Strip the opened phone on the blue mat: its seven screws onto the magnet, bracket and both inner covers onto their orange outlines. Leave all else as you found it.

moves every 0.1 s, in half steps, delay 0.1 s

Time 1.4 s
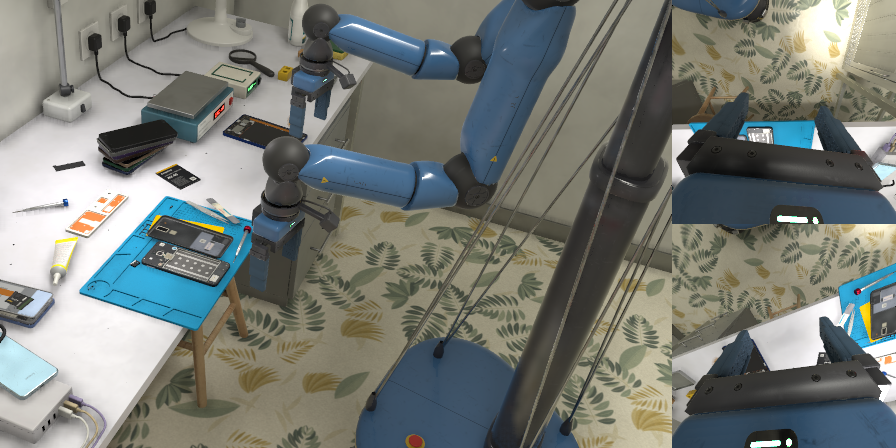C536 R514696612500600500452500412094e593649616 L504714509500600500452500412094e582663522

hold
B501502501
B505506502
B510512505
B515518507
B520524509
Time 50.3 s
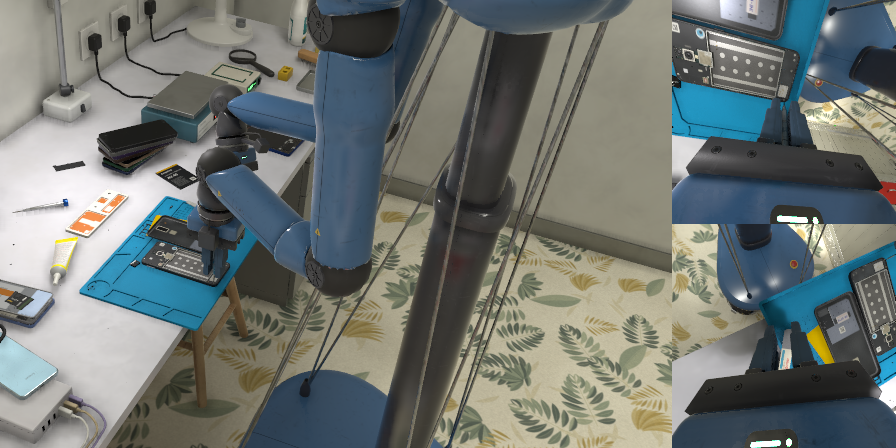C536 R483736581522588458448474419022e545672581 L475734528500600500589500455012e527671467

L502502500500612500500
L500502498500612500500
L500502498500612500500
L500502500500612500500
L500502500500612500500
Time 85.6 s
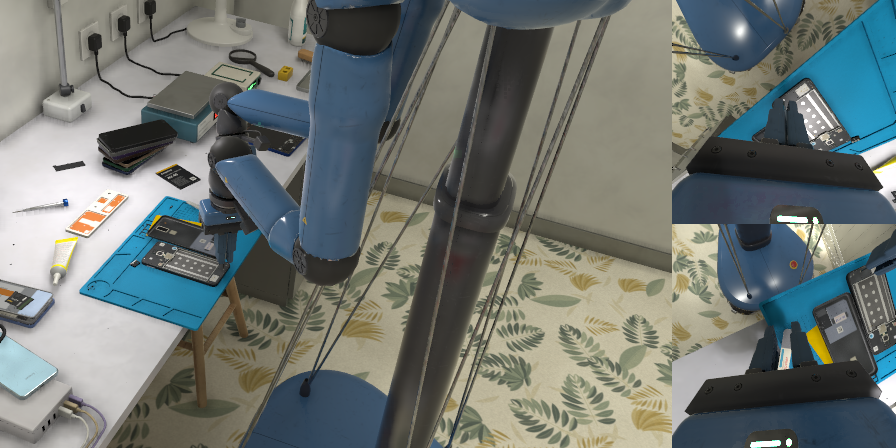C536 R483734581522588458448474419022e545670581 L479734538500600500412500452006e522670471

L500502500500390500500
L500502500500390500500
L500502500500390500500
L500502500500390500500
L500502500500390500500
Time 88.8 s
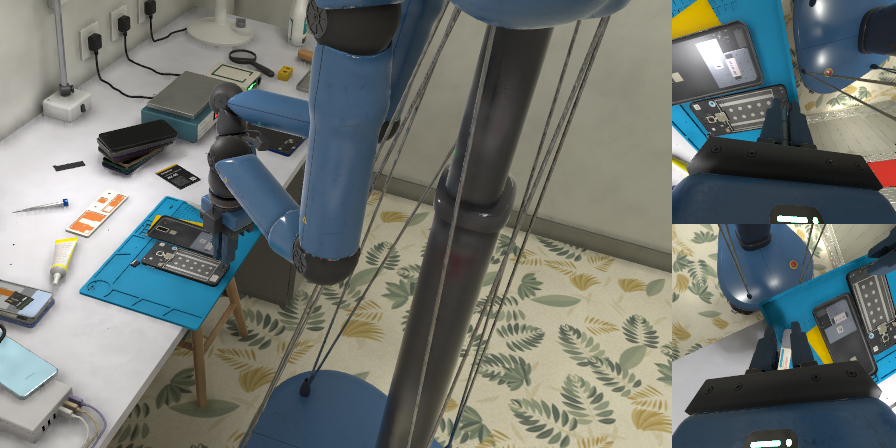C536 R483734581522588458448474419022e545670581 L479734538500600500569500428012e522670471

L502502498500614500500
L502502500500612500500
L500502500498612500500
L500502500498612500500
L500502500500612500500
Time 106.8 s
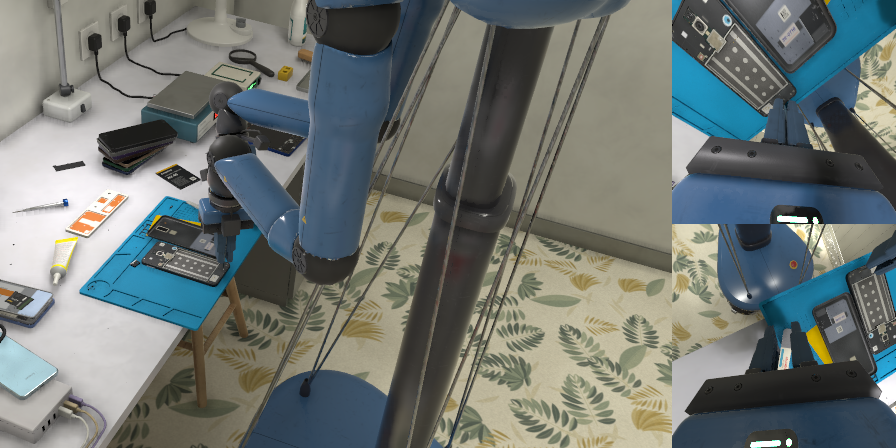C536 R483734581522588458448474419022e545670581 L479733538500600500594500535006e522670472

hold
hold
R500500500
hold
hold
hold
L500500500
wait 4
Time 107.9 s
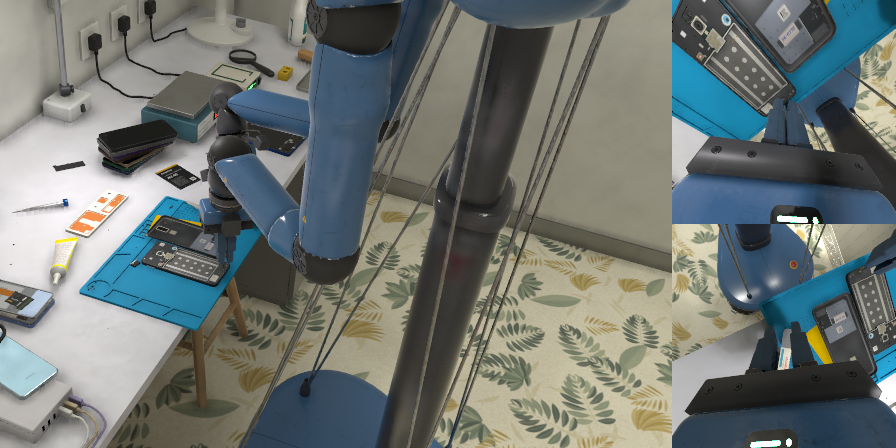C536 R483734581522588458448474419022e545670581 L479734538500600500594500535006e522670471

hold
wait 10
R500496500 L500494500
R500490500e500490500 L500488500e500490500
R500490500e500488500 L500490500e500488500
hold
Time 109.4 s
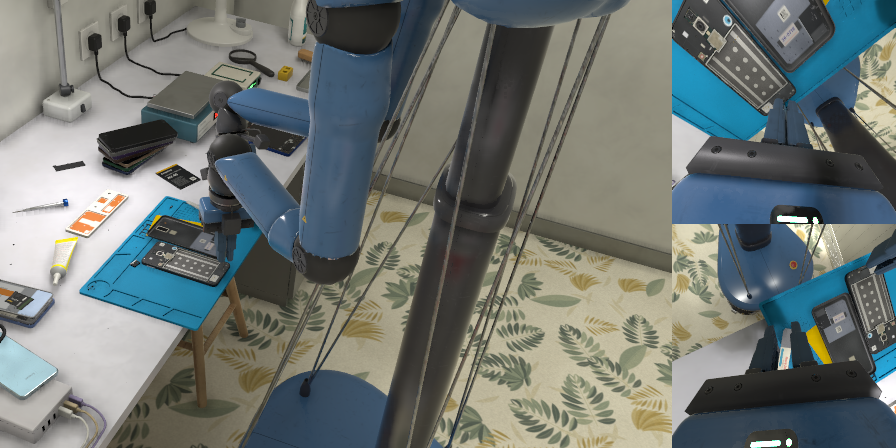C536 R483733581522588458448474419022e545669581 L479732538500600500594500535006e522669471

hold
hold
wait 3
R502502500 L500502500
R502506500e502508500 L500508500e500508500
R500510500e500512500 L500510500e500512500
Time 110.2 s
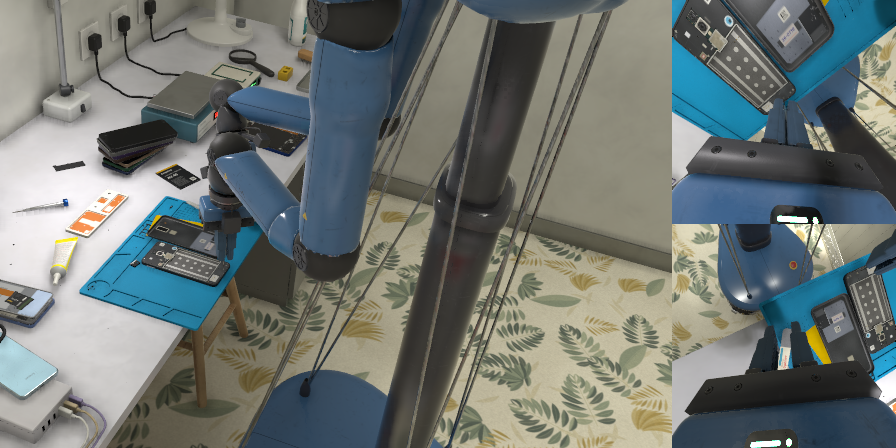C536 R483733581522588458448474419022e545668581 L479732538500600500594500535006e522669472

hold
hold
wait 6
L500500500
hold
hold
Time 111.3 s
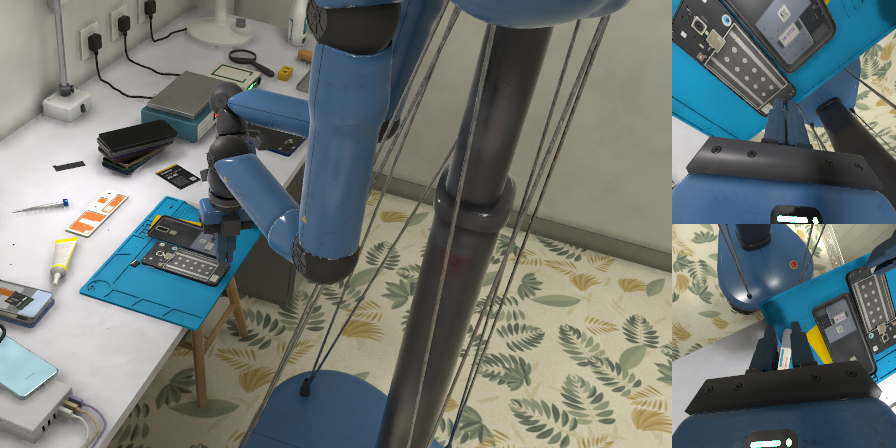C536 R483734581522588458448474419022e545670581 L479734538500600500594500535006e522670472

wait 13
R500496500 L500494500
R500490500e500490500 L500488500e500490500
R500490500e500488500 L500490500e500488500
hold
hold
hold
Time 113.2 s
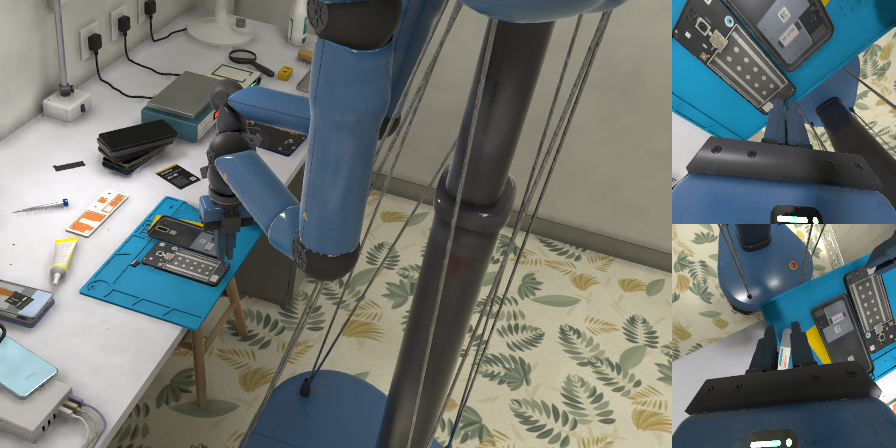C536 R483733581522588458448474419022e545668581 L479732538500600500594500535006e522668472

hold
L502500498
hold
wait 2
R500502500 L500500500
R500506500e502506500 L500506500e500506500
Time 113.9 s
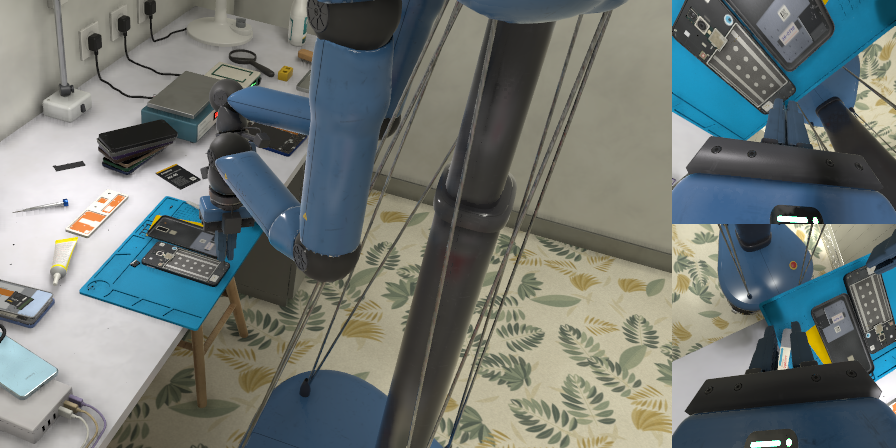C536 R483733581522588458448474419022e545668581 L479732538500600500594500535006e522669471

R500508500e502510500 L500508500e500510500
L500504500
hold
L500500500
hold
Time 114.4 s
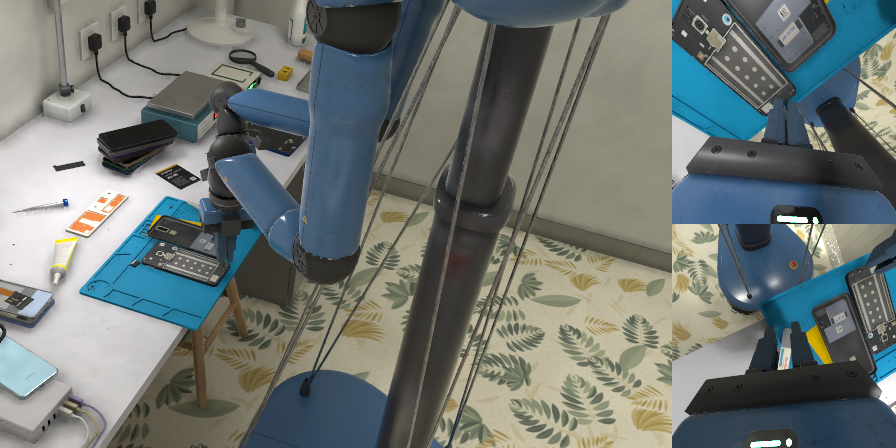C536 R483734581522588458448474419022e545670581 L479733538500600500594500535006e522670471

hold
hold
L500500500
R502502500
hold
R500500500 L500500500
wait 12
L500502500
R500502498
hold
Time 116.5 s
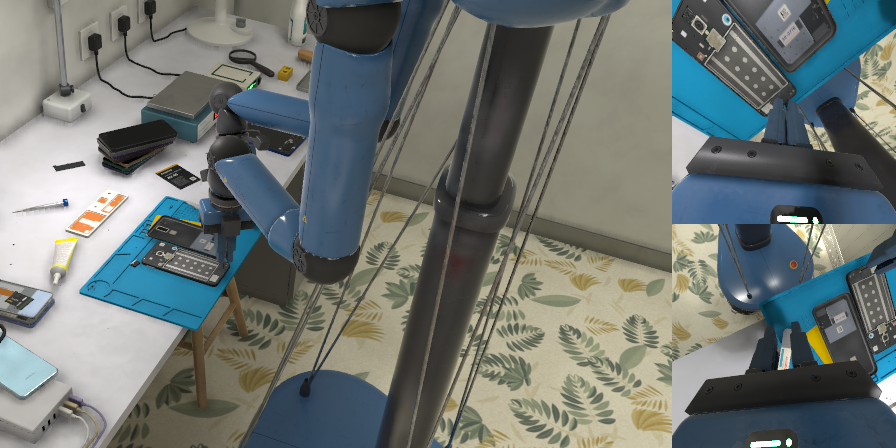C536 R483734581522588458448474419022e545670581 L479734538500600500594500535006e522670472

R500500500
hold
hold
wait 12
L500500500
R500494500 L500496500
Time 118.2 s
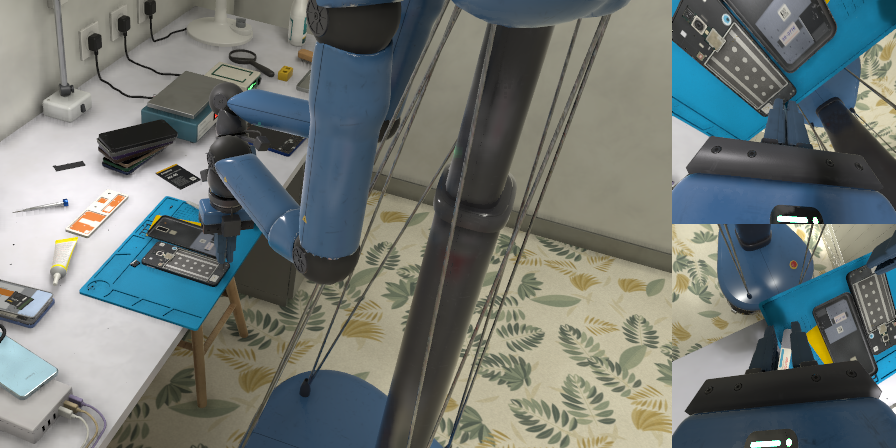C536 R483734581522588458448474419022e545670581 L479734538500600500594500535006e522670471

R500488500e502494500 L500490500e500494498
R500490500e502490500 L500490500e500490500
hold
hold
hold
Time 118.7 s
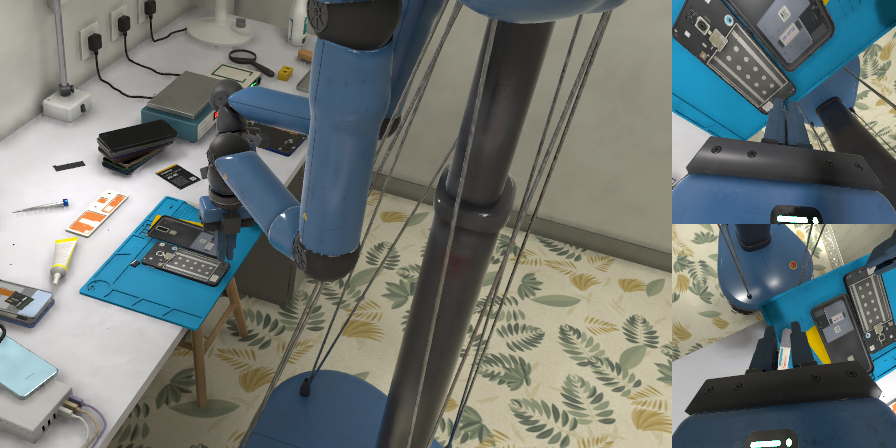C536 R483733581522588458448474419022e545668581 L479732538500600500594500535006e522669471

L480494499500496500500
L456492499500492500500
L432494498500488500500
L416498497500486500500
L410500497500484500500
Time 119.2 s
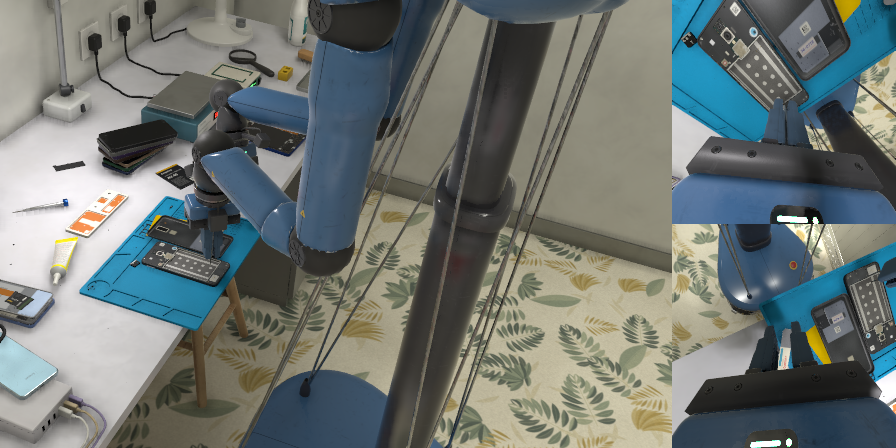C536 R483733581522588458448474419022e545668581 L470731538501600500592499540006e519669476

L410498497500484502500
L416498497498484502500
L424498498500486502500
L436498498500488502500
L450500497500492500500
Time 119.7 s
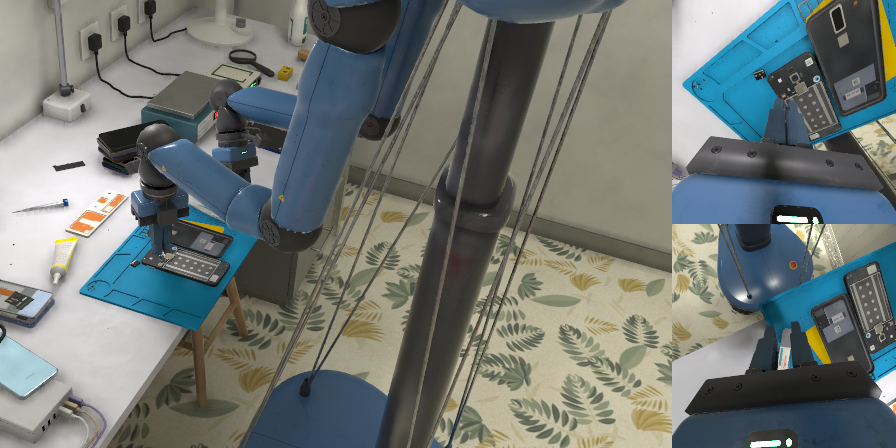C536 R483733581522588458448474419022e545668581 L446731537501600500585499553006e507667486

L466502498500494500500
L480502499
L492502500
hold
hold
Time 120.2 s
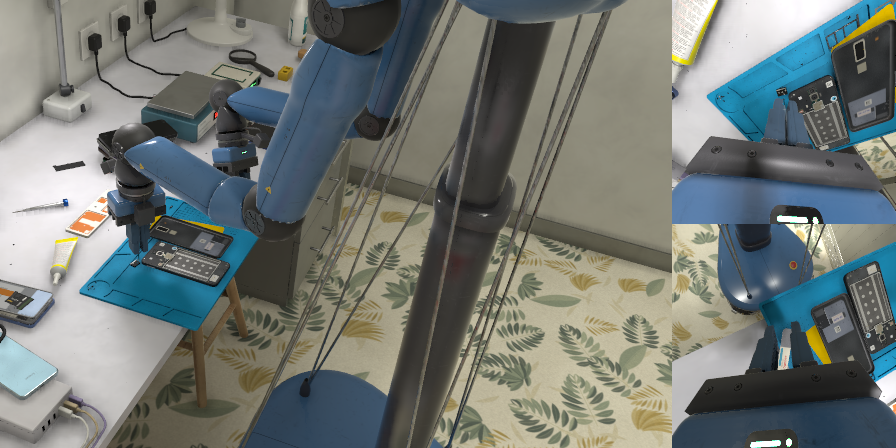C536 R483733581522588458448474419022e545668581 L438732537501600500582500557006e501666489

L496502500
L490504501
L490504501
L494506500
L498506500
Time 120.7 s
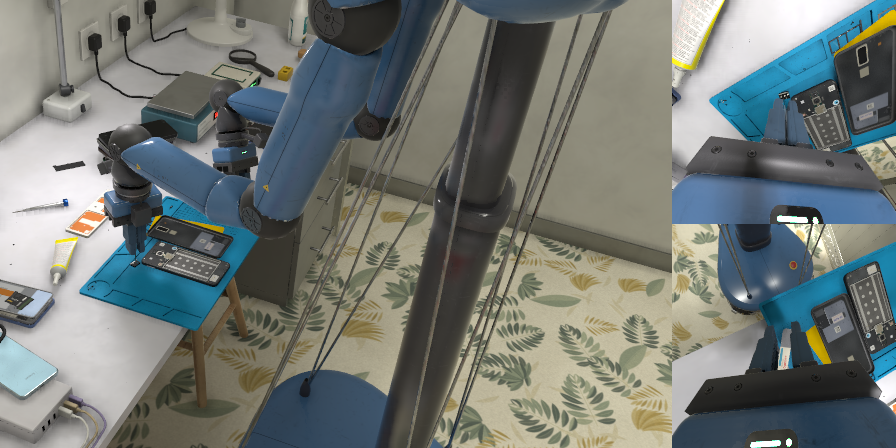C536 R483733581522588458448474419022e545668581 L436733537500600500582500557006e500666490

L500506498
L500504500
L500504500
hold
L500502500
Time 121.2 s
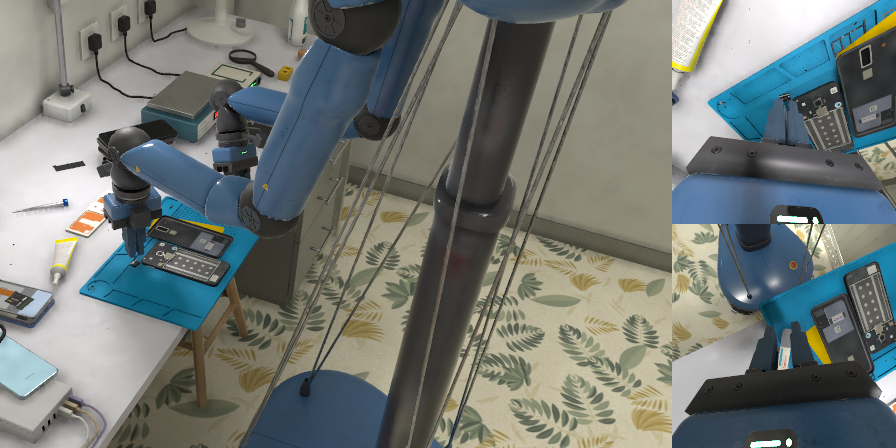C536 R483733581522588458448474419022e545668581 L436734537500600500582500557006e500665490

hold
hold
hold
hold
hold
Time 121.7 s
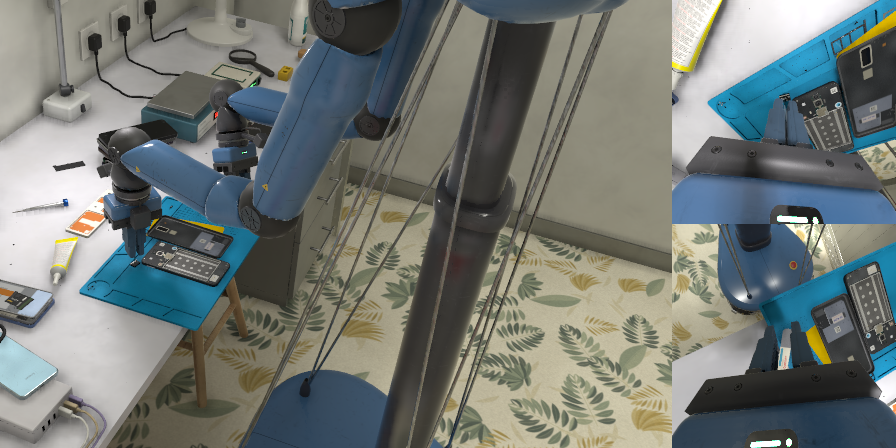C536 R483733581522588458448474419022e545668581 L436734537500600500582500557006e500665490

hold
hold
L500498500
L500496500
L500494500
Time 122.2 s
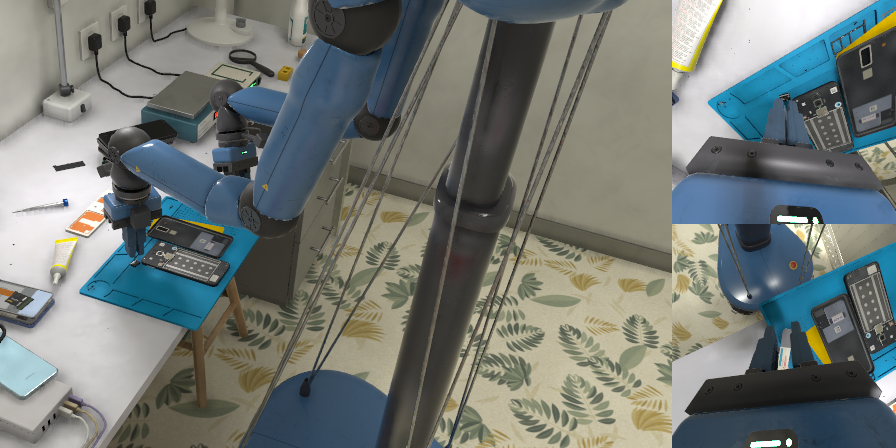C536 R483733581522588458448474419022e545668581 L436734537500600500582500557006e500665490

L502492500500504500500
L506486500500524500500
L514482501500550500500
L520488503500576500500
L524496503500596500500
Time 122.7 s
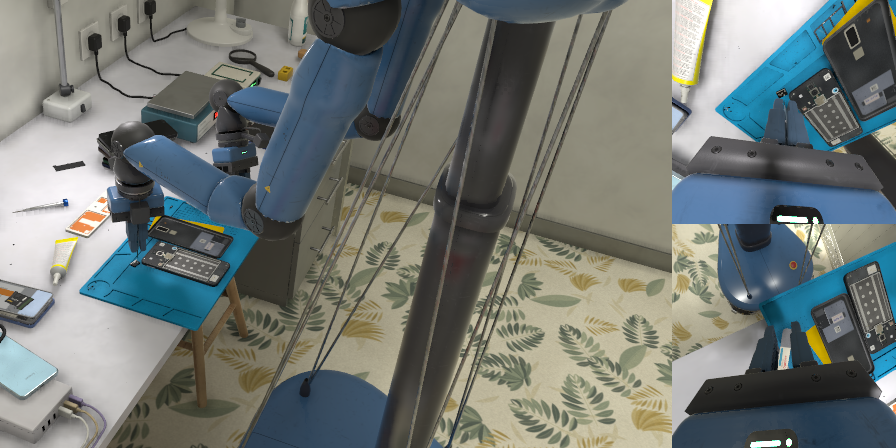C536 R483733581522588458448474419022e545668581 L438731537500600500594500533006e501666489

L526500502500604500500
L526500502500606500500
L526500502500606500500
L526500502500606500500
L528500502500604500500
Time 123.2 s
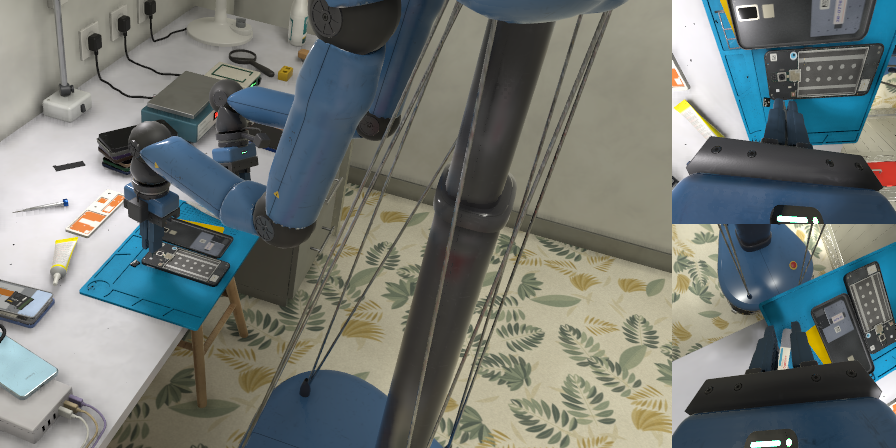C536 R483733581522588458448474419022e545668581 L445731538500600500580500439006e506667487

L526500502500604500500
L526500502500606498500
L526500502500606498500
L526500504500606500500
L526500502500606500500
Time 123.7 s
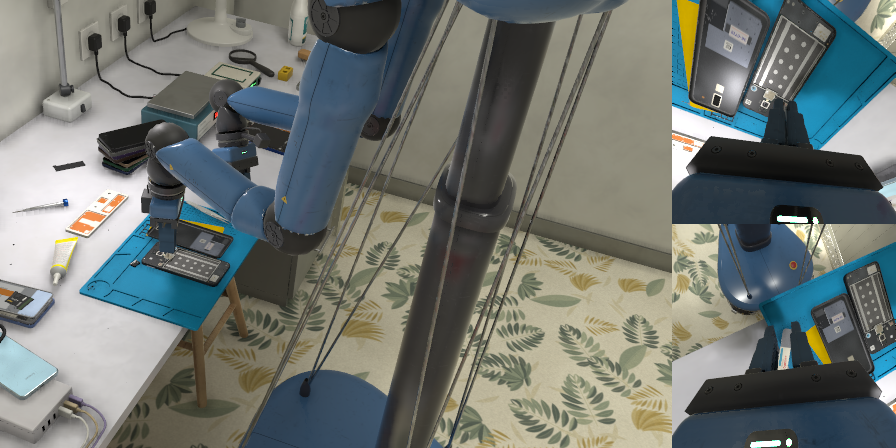C536 R483733581522588458448474419022e545668581 L452731539500600500492500400006e510668484

L526500502500606500500
L526500504500606500500
L526500502500604500500
L526500502500606500500
L526500502500606500500
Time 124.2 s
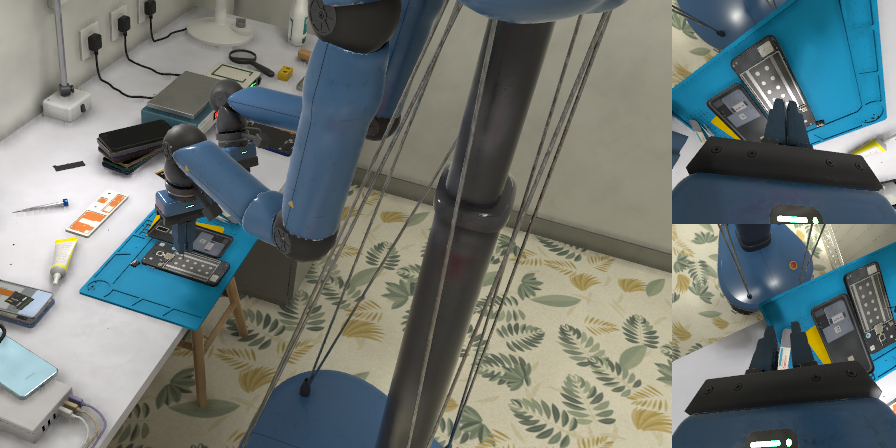C536 R483733581522588458448474419022e545668581 L459731540500600500411500454006e514668482

L526500502500606500500
L526500502500606498500
L524500503500604498500
L526500502500606500500
L526500502500606500500
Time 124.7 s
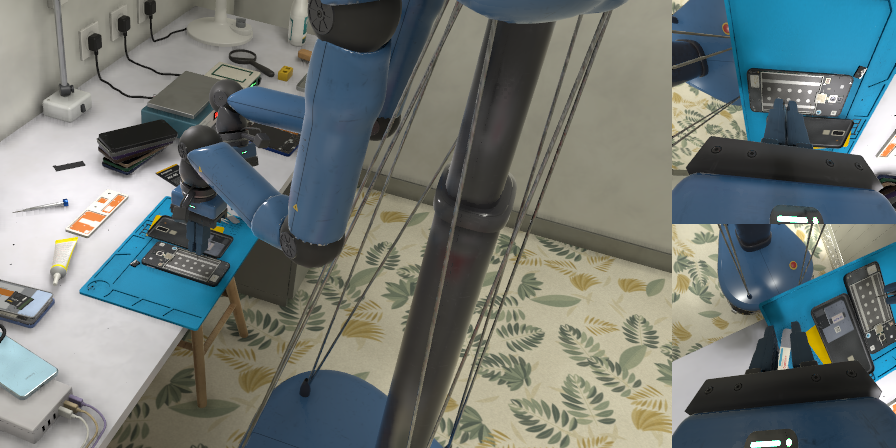C536 R483733581522588458448474419022e545668581 L466731540500600500413500550006e517669479

L526498502500606500500
L526498502502606500500
L526500502502606500500
L526500502500604500500
L526500502500600500500
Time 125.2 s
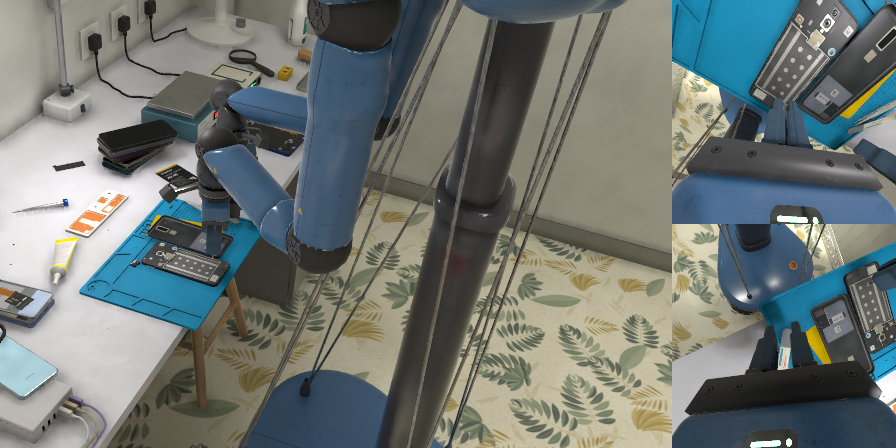C536 R483733581522588458448474419022e545668581 L474731541500600500497500600006e519669476

L524500503500596500500
L520502503500582500500
L516504501500566500500
L510506501500544498500
L506508502500526500500
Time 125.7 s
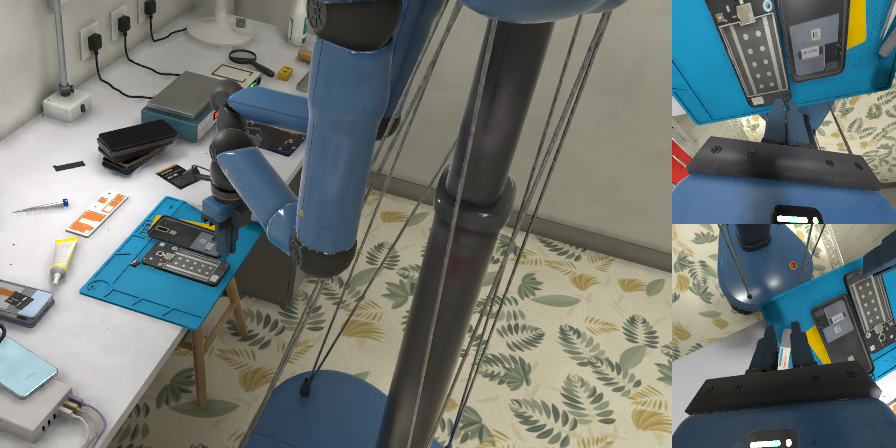C536 R483733581522588458448474419022e545668581 L479732541500600500567500574006e521669473

L502506502500512500500
hold
hold
L500500498
hold
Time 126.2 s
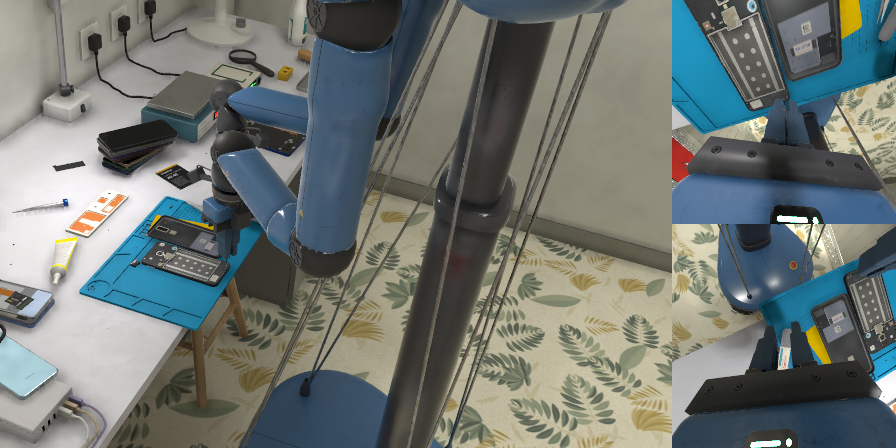C536 R483733581522588458448474419022e545668581 L480733542500600500573500569006e521669473

hold
L500502500
L500504500
L500504500
hold
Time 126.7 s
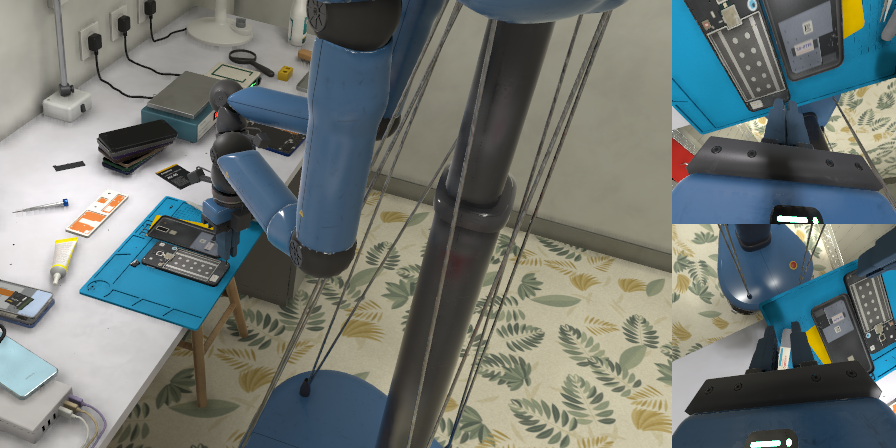C536 R483733581522588458448474419022e545668581 L480734542500600500573500569006e521669473

L500502500
hold
L500502500
hold
hold
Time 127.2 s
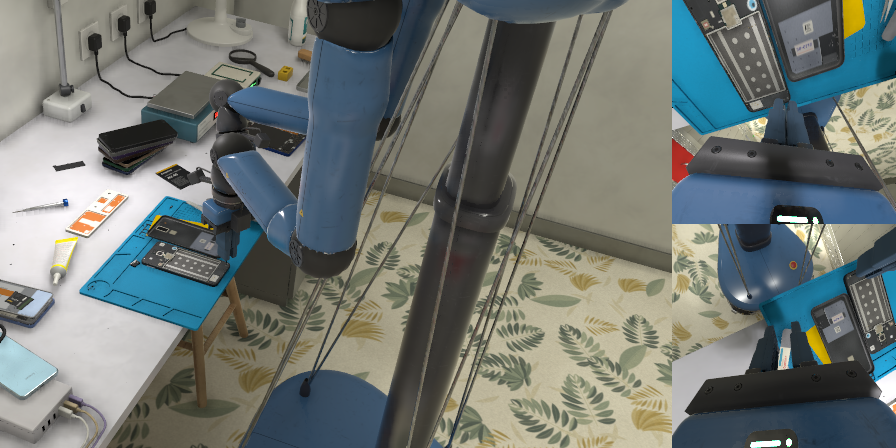C536 R483733581522588458448474419022e545668581 L480734542500600500573500569006e521669473

hold
L500502500500454500500
L500502500500408500500
L500502500500392500500
L502500500500390502500
L502500500500390502500
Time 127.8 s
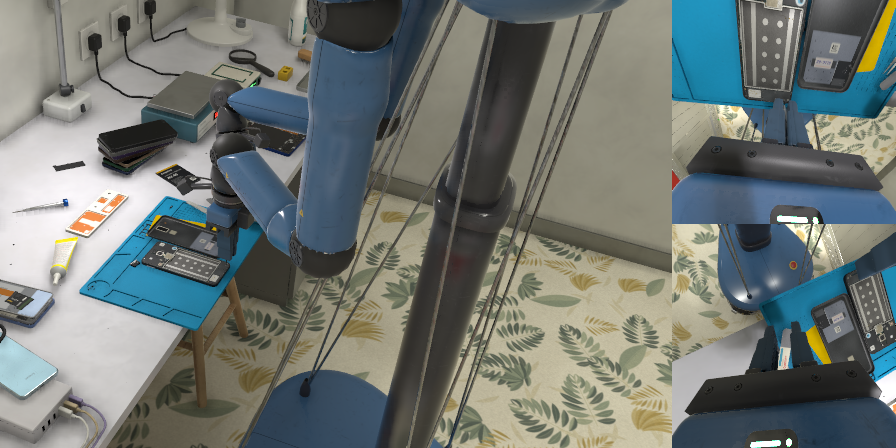C536 R483733581522588458448474419022e545668581 L480734542500600500526500597006e521669473

L500500500500390500500
L500500500500390498500
L500500500500390500500
L500500500500390500500
L500500500500390500500
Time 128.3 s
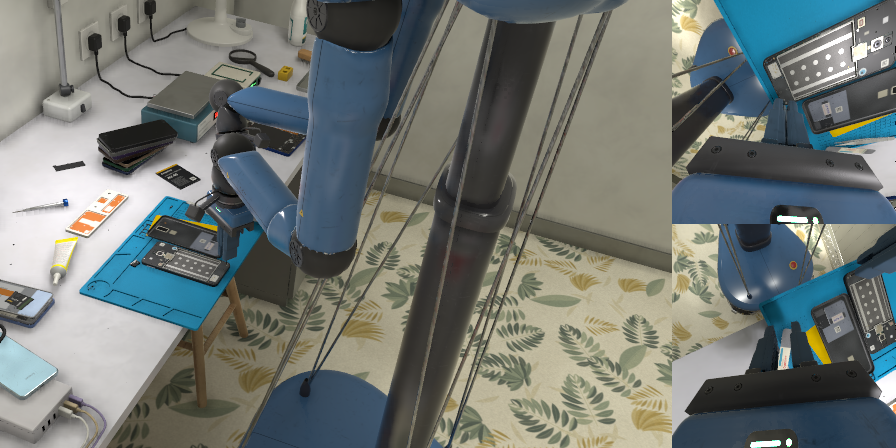C536 R483733581522588458448474419022e545668581 L480734542500600500429500571006e521669473

L500500500500390500500
L500500498500390500500
L500500498500390500500
L500500500500390500500
L500500500500390500500
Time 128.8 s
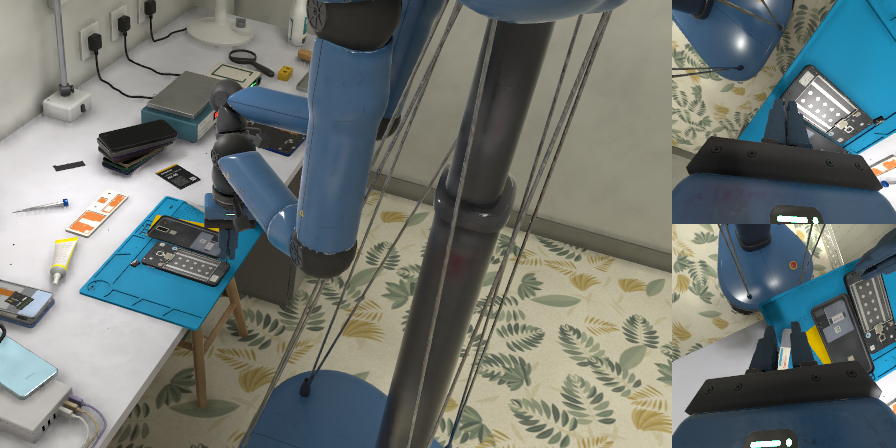C536 R483733581522588458448474419022e545668581 L480734542500600500403500474006e521669473

L500500500500390500500
L500500500500390500500
L500500500500390500500
L500500500500390500500
L500500500502390500500
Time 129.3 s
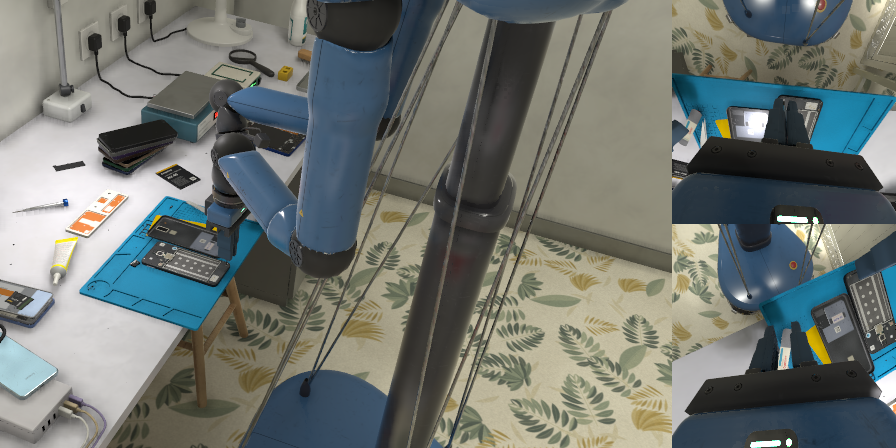C536 R483733581522588458448474419022e545668581 L480734542500600500474500404006e521669473

L500500500502392500500
L500500500500392500500
L500500500500390500500
L500500500500390500500
L500500500500390500500
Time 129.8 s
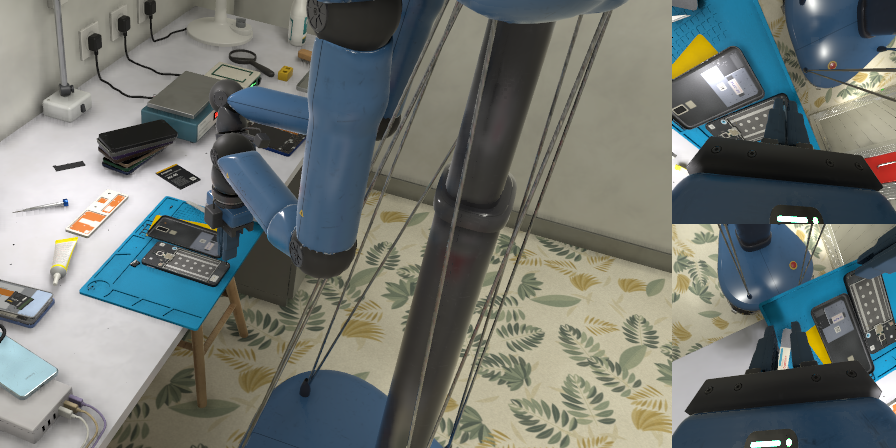C536 R483733581522588458448474419022e545668581 L480734542500600500570500429006e521669473

L500500500500390500500
L500500500500390500500
L500500500500398500500
L500500500500436500500
hold
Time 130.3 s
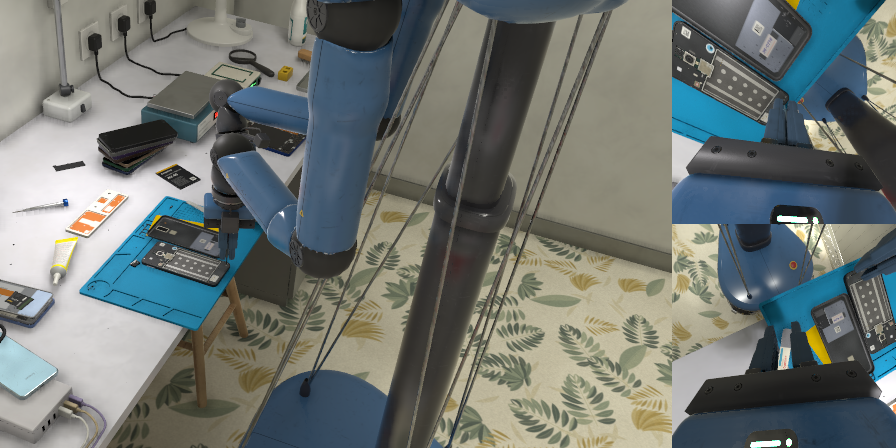C536 R483733581522588458448474419022e545668581 L480734542500600500597500523006e521669473

hold
hold
L500500500500500500510
L500500500500500500506
hold
hold
